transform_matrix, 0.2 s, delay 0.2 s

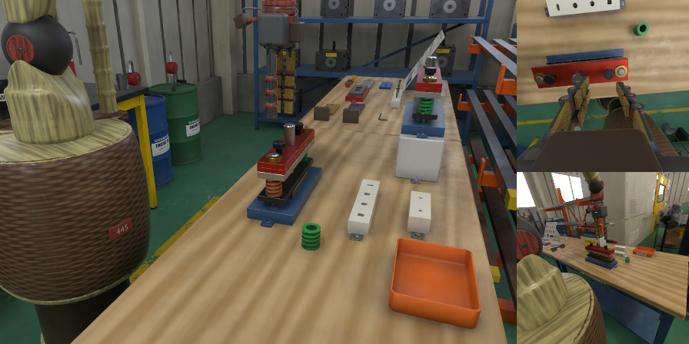R 463 228 227, 0 -2 -100, 15 -99 2, 50. Base. Camera 870 -489 430, -49 78 -39, 85 53 -1
matrix: 0.989 0.150 0.002 0.463 0.150 -0.989 -0.017 0.228 0.000 0.017 -1.000 0.227; gripper: 0.050
base: 0.000 0.000 0.000

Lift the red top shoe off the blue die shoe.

matrix: 0.981 0.196 0.003 0.455 0.196 -0.981 -0.006 0.301 0.002 0.006 -1.000 0.217
